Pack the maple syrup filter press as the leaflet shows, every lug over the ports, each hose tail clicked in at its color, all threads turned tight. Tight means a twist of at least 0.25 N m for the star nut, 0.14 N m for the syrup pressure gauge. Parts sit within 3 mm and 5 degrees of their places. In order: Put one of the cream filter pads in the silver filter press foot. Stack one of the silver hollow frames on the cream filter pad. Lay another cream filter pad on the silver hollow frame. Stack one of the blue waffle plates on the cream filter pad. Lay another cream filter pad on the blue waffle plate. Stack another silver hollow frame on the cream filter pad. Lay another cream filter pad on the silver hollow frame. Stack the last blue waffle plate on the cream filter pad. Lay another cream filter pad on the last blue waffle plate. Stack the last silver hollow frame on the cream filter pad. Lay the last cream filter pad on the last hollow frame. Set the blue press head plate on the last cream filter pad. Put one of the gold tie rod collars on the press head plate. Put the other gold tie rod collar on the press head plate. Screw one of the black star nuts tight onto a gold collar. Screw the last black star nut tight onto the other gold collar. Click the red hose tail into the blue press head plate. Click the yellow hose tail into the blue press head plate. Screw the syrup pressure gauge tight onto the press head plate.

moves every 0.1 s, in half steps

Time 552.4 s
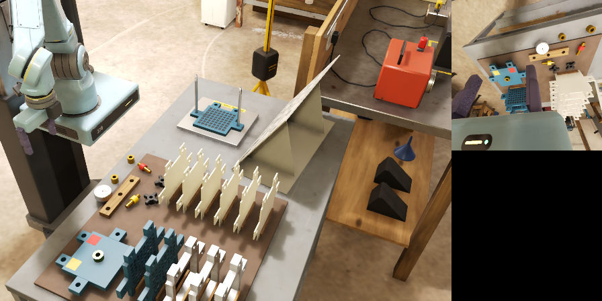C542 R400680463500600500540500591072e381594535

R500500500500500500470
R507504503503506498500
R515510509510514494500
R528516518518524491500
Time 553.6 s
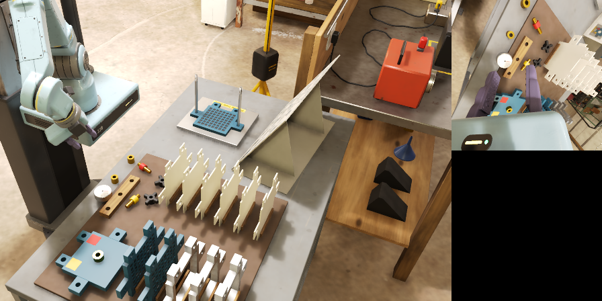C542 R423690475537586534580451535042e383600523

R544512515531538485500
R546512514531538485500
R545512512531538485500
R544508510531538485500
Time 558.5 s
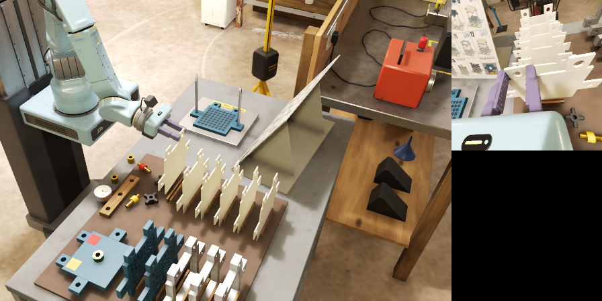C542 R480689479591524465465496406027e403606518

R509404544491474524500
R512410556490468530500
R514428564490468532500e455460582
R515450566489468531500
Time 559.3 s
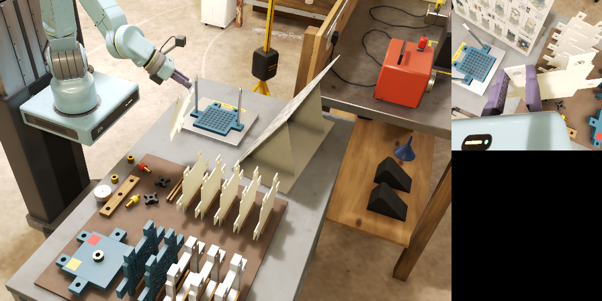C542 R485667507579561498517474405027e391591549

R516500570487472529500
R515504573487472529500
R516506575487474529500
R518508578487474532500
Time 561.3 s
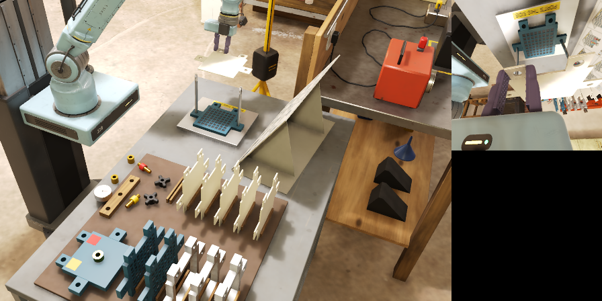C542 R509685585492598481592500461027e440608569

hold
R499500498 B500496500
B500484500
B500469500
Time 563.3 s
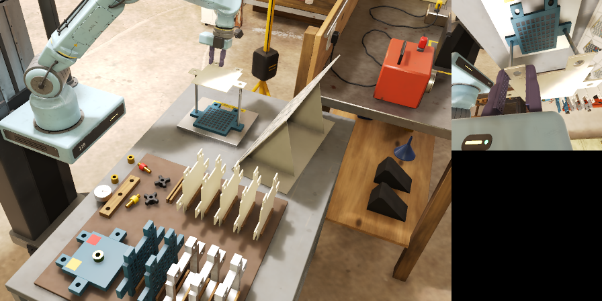C542 R505692574492598480591499458027e438615553

R507520512
R502514503
R500510500
R500508500
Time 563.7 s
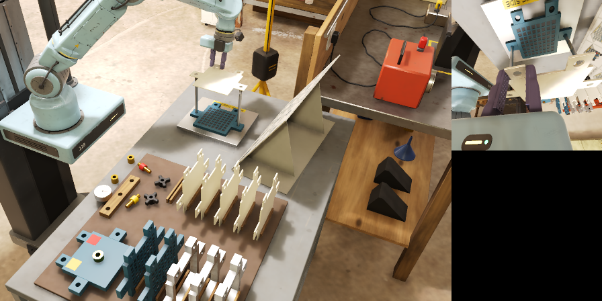C542 R506695575492598480591499459027e440617554

R500506500
hold
hold
hold
R500524500
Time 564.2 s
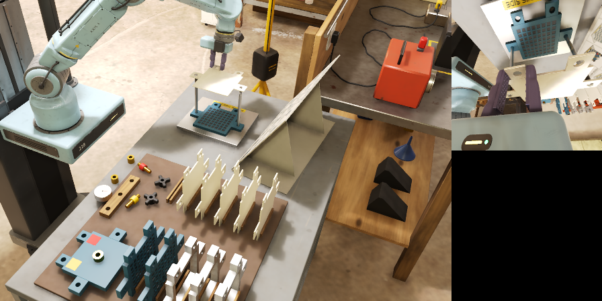C542 R506696575492598480591499458027e440617554

R500550500
R500572500
R500584500e530532495
R500592500e535538495
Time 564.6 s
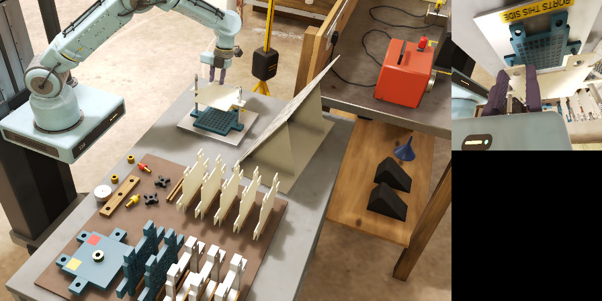C542 R506713575492598480591499458027e445622554

R500590500
R498580501
R500568500
R499552498
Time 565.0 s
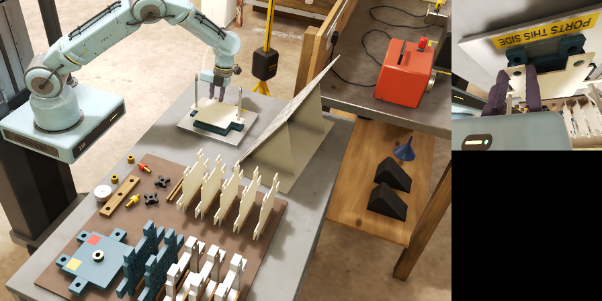C542 R506730575492598480591499458027e451630554

R498536501
R500516500
R500504500
hold
hold
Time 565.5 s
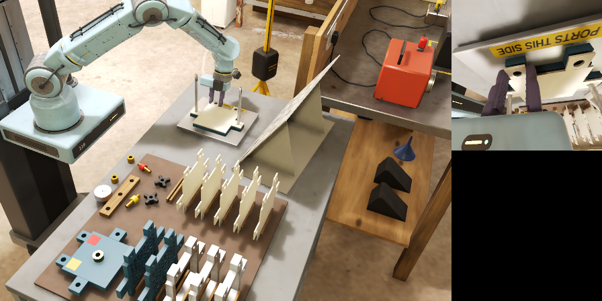C542 R505733575492598480591499458027e453633555

R500500500500500500515
hold
hold
hold
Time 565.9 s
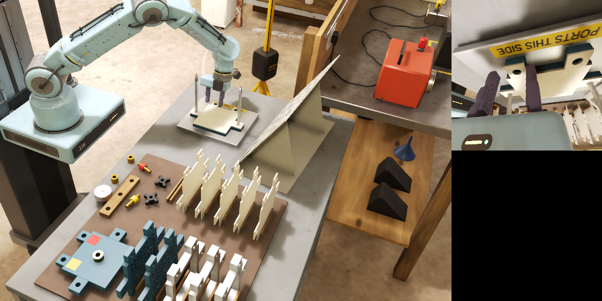C542 R505733575492598480591499458042e453633555

R503486501
R507462503
R509434492502502499500e480472487
R510412470502506496500e470458471
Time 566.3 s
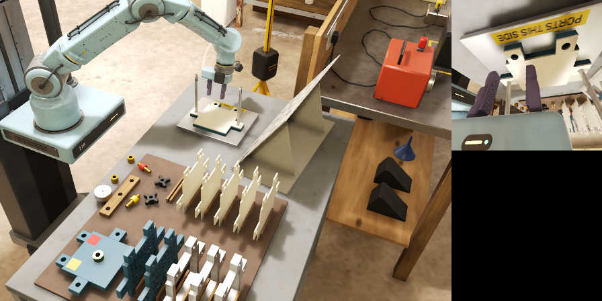C542 R507723574493598481590499457042e450629554

R510402444503512493500e461448461
R509410428505514490500
R510420414507516489500
R505428402507520489500
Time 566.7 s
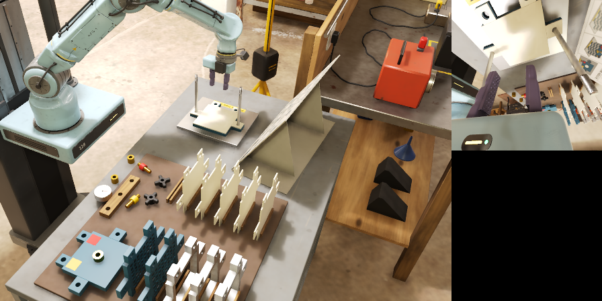C542 R509703557498599486585494447042e441618544

R502442397507522489500
R502456393509522488500
R501468384509524488500
R498478383509526488500e466488438
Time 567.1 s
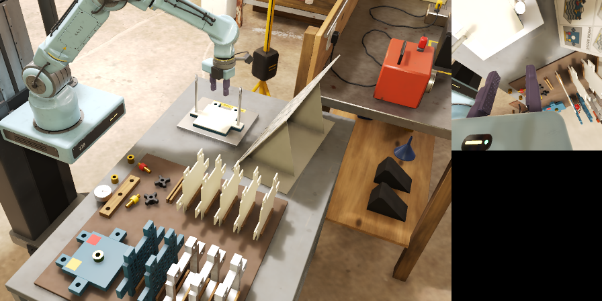C542 R509694533506600492573490432042e432611532

R496488380509526485500
R492492378509526485500
R490494381509526485500
R490496381508528483500
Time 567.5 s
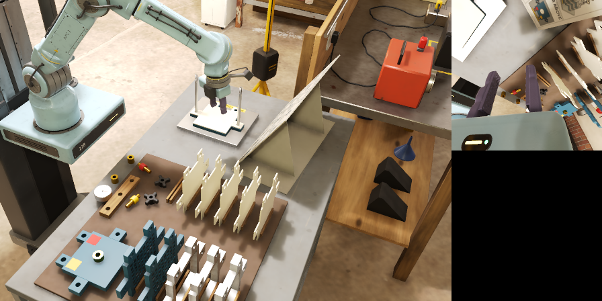C542 R508692506517599497556488418042e425610520

R485496377508528483500
R483496381508528483500e469504442
R480496381506528482500e469506442
R477496380506530482500
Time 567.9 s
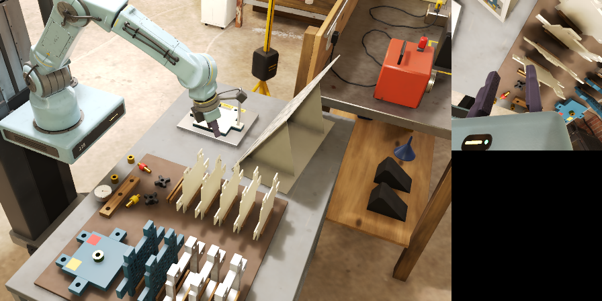C542 R504691479529596497535487407042e419611507

R476494383506530480500
R474494379505530478500
R473498380504530481500
R473500380504530481500e470520444
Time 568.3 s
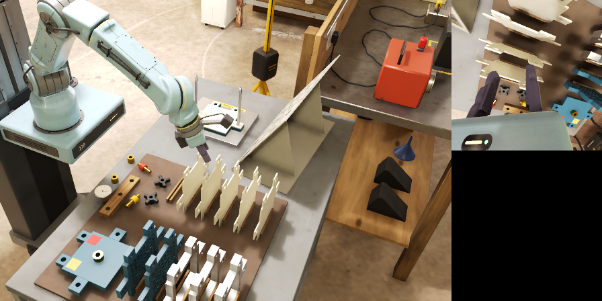C542 R498690453542591493510488401042e412613497

R473502380503530479500e469524442
R471504381503530479500e470528444
R474506382503530479500
R474508382505530478500
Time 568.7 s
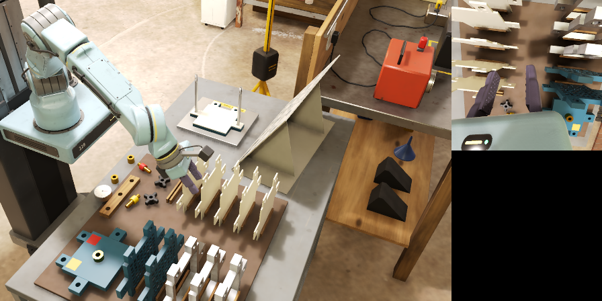C542 R492691426553583485485491401042e406620484

R474512382505530478500
R474514379502530477500
R477514394502526480500
R483510419502520485500
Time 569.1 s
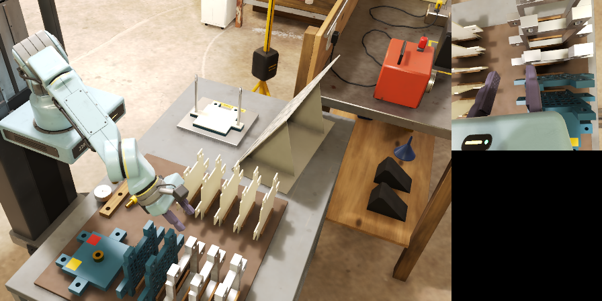C542 R487694401561575475464498407042e402630472

R490506450501514490500
R497504480
hold
R500500500
hold
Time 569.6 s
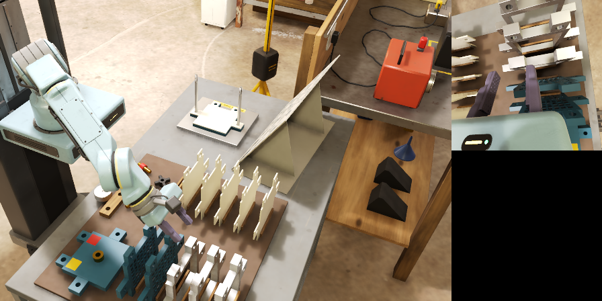C542 R486695397562573473460500408042e402634469

R506512499
R518534496499500498500
R526546493
R528540492
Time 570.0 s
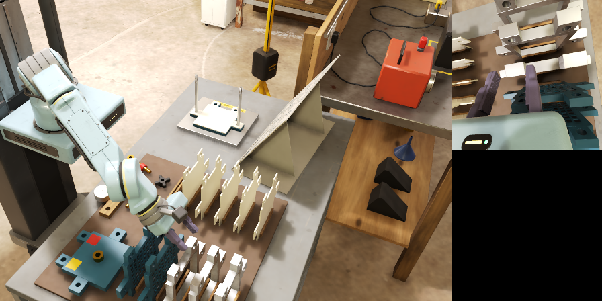C542 R490702396563573473460500408042e404638467

R521528492e512532485
R511524495e504524488
R503516498e501512494
Re502504499
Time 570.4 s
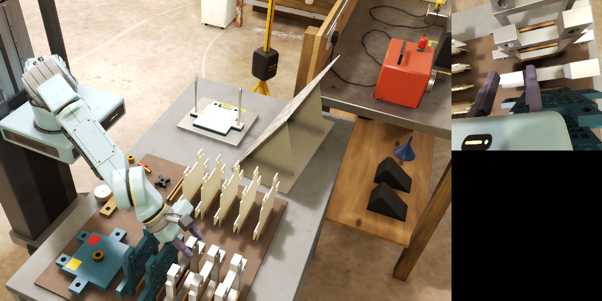C542 R492706395563573472460499408042e406643465

R500504500
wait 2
R500504500502500499460
R500504500502500499460
R500504500500500500460
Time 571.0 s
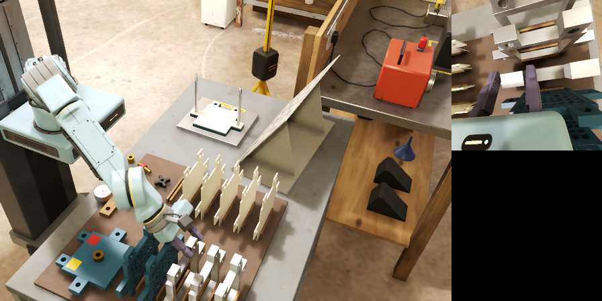C542 R492706395564572473460500408037e406643465

R500504500501500502463
hold
hold
R499490498
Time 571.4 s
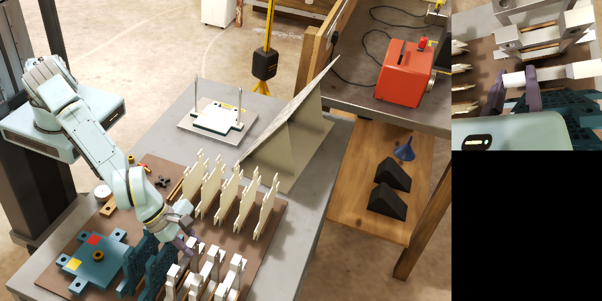C542 R492706395563572473460500408027e406643465

R499466498
R505434511497498502500
R514410534491492508500
R524408553489488512500
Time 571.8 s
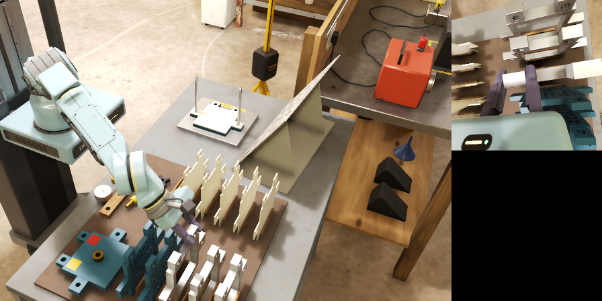C542 R494694398562574473463497407027e408637470

R531408565488486515500
R530414578488484519500
R530420590486482523500
R528430598486480527500
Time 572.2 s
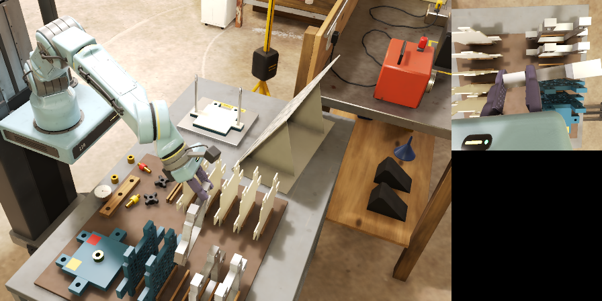C542 R500676415554580473476484404028e413624484

R524444603489478531500e525458567
R524458610488478533500e525464567
R518470616488476538500
R516480620489476540500
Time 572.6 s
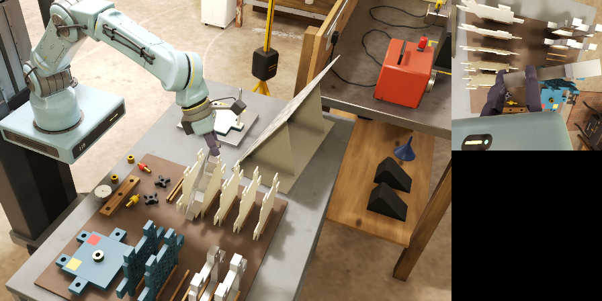C542 R505666439537589474498473404027e419616500

R513488619489476540500
R511492620489476540500
R511494623489476540500
R510498621489474540500
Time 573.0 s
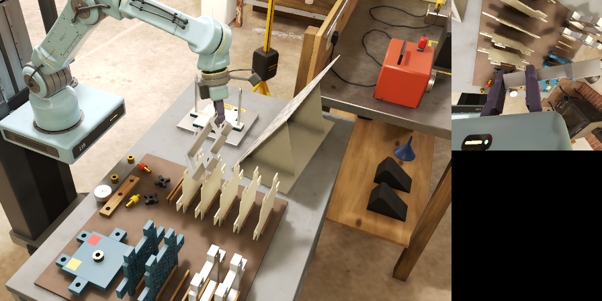C542 R507664466514595471524469408027e426612515

R510500619488474538500
R510504619487474539500e533504560
R507506618488474538500
R507510609490476532500
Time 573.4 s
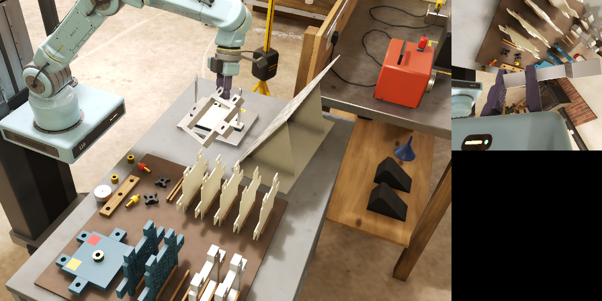C542 R509665491494593464549472418027e433613528

R507510595489478528500
R503514592489478528500
R502518602489478528500
R501522615489478528500
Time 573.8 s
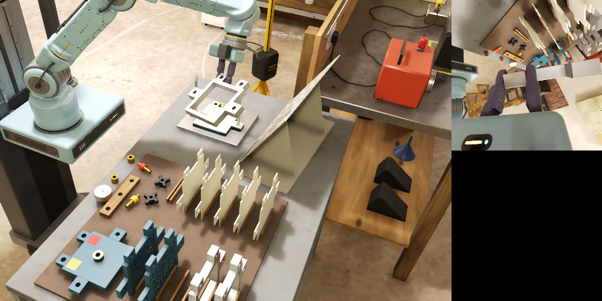C542 R510668513482588456568479429027e438615541

R499526619489478528500
R496532615488480526500
R494536615489480524500
R492536611489482521500
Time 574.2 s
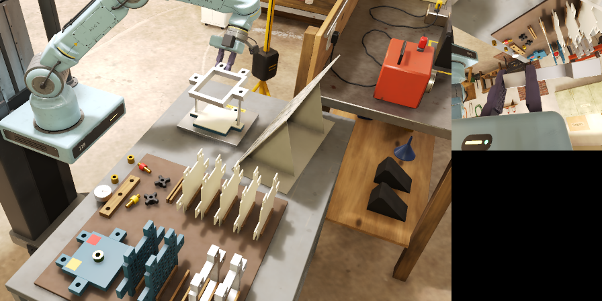C542 R509675539473580446581488443027e443620556

R489538608490484518500e516530560
R489540611490484518500
R489542611490484518500
R488536595492486514500
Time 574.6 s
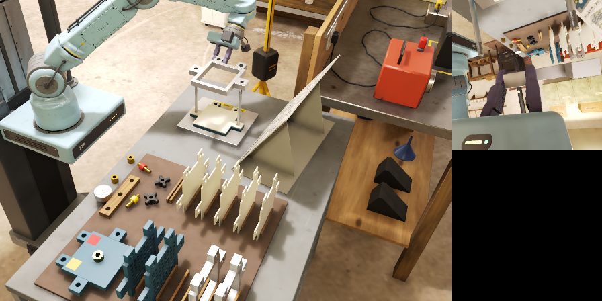C542 R506684563470572437589497454027e446628571

R491528572495490510500
R494514539494494506500
R498504515
hold
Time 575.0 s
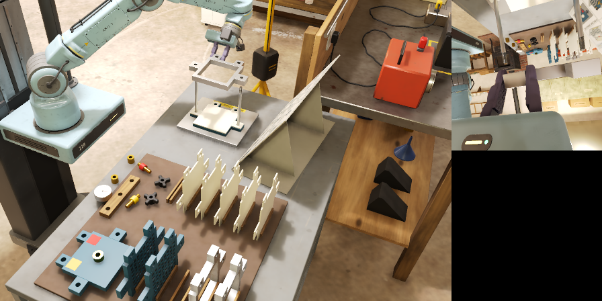C542 R505689574470569434591500459027e447632578

hold
hold
R502516503499500498500
R504530507498500497500
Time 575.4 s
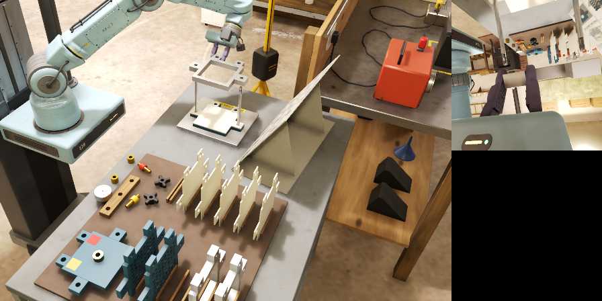C542 R505690574470569434591500459027e447632578

R503526505
R499514503
R499508498
R500510500500500500500
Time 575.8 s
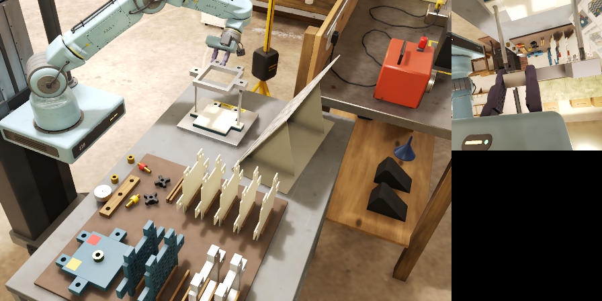C542 R505694574471569433591498458027e448634579

R500510500
R500508500
hold
hold
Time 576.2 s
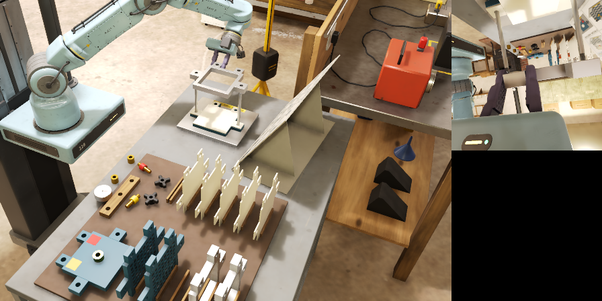C542 R505697574471569434591499458027e449635578

hold
hold
R500506500497498499500
R500516500
R500530500
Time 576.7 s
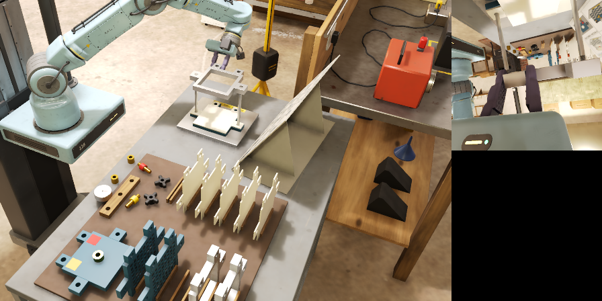C542 R505698574471569434591498458027e449635578

R500544500500498500500
R501562502
R501574502502498499500e523530488
R500578500502498499500e524534485
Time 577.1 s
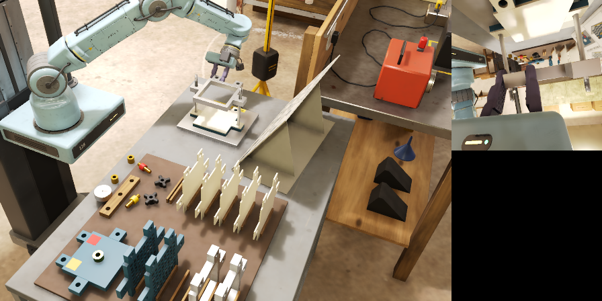C542 R505712574471570435591498458027e453641577

R500578500502498499500e520536495
R501568502502498499500e517534501
R501556502
R500540500
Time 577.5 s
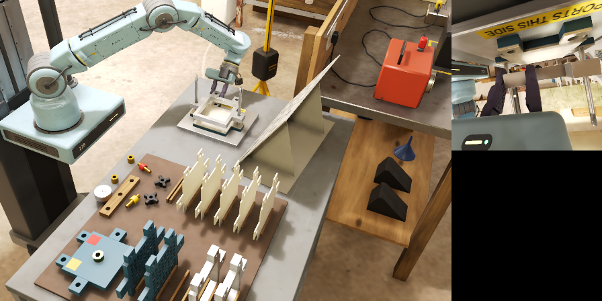C542 R505727574472572436591499458027e457648576

R500528500
R500512500
hold
hold
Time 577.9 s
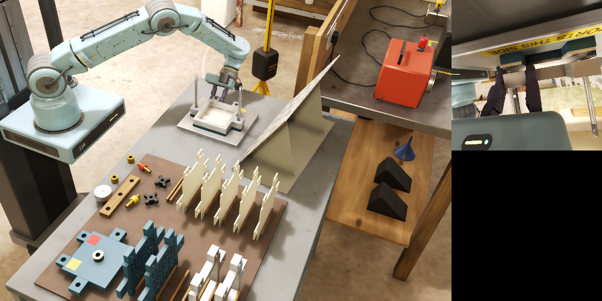C542 R505731574472571436591499459027e458651576

R500500500502500499514
hold
hold
hold
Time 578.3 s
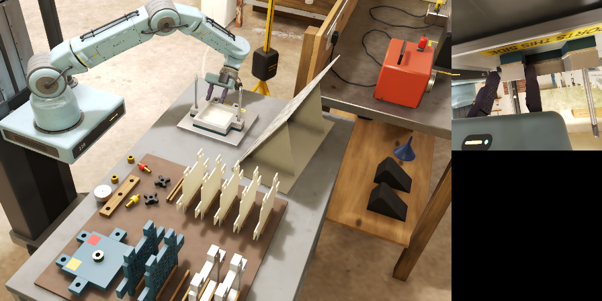C542 R505731574472572436591499458042e458650576

R501498502
R507480512
R513456520
R504426518504504495500
